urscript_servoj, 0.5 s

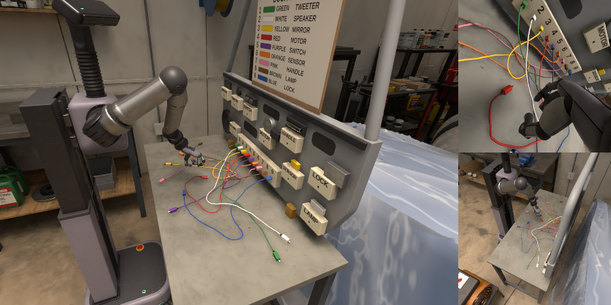R joints 128 11 34 133 62 63 -38, 389 -75 89, -4 -10 -99, 94 -35 0, 16, tips 14 20 90, 14 59 91, 5 36 63, -8 34 56. Torso joints 806. Base. Camera 177 -981 673, 34 81 -48, 93 -37 3
servoj([2.2308, 0.1930, 0.6005, 2.3296, 1.0861, 1.1015, -0.6701])
rq_move(206)
set_thumb([0.014, 0.020, 0.090])
set_index([0.014, 0.059, 0.091])
set_middle([0.005, 0.036, 0.063])
set_ring([-0.008, 0.034, 0.056])
set_torso([0.806])
set_base([0.000, 0.000, 0.0000])

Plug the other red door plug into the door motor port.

servoj([2.2571, 0.1117, 0.5457, 2.3100, 0.9522, 1.0125, -0.9273])
rq_move(207)
set_thumb([0.014, 0.019, 0.090])
set_index([0.014, 0.058, 0.091])
set_ring([-0.009, 0.033, 0.056])
set_base([0.000, 0.000, 0.0006])
